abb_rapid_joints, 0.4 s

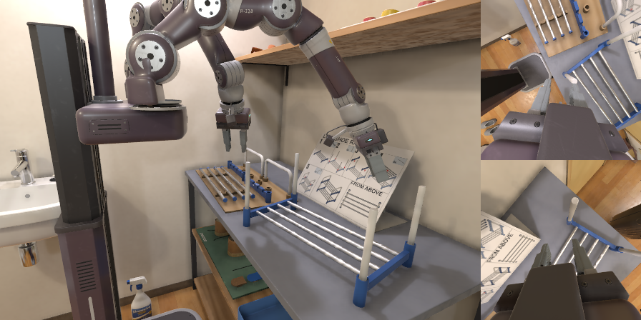R joints 16 48 28 64 -36 18 54, 599 -386 236, 34 -29 -90, -61 -79 2, 45. L joints -62 18 53 72 -24 47 134, 298 -109 277, 20 26 -94, 81 -59 1, 39. Torso joints 890. Base. Camera -12 -841 446, 39 88 -26, 92 -40 2
T_ROB_R: MoveAbsJ [15.7,48.1,27.9,64.4,-36.1,18.5,53.8], vmax, fine, tool0;
T_ROB_R: g_MoveTo 44.6;
T_ROB_L: MoveAbsJ [-61.6,18.0,52.8,72.2,-24.2,47.3,134.0], vmax, fine, tool0;
T_ROB_L: g_MoveTo 38.9;
Set_torso [890.2];
Set_base [0.0,0.0,0.0];

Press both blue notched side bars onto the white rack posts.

T_ROB_R: MoveAbsJ [11.8,46.4,22.1,76.9,-17.1,16.5,23.7], vmax, fine, tool0;
T_ROB_L: MoveAbsJ [-49.9,5.6,58.1,84.2,-26.0,39.9,131.8], vmax, fine, tool0;
Set_base [0.1,0.0,0.0];
